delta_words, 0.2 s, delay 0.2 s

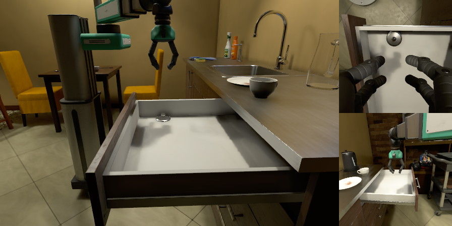R -25 93 803, 0 100 0, 100 0 7, 32, tips 18 -24 147, 18 24 147, -18 24 147, -18 -24 147. Camera 332, 0 35 94, 100 1 0

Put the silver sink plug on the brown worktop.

R down 48 close 1t500500500i500500500m500500500r500500500
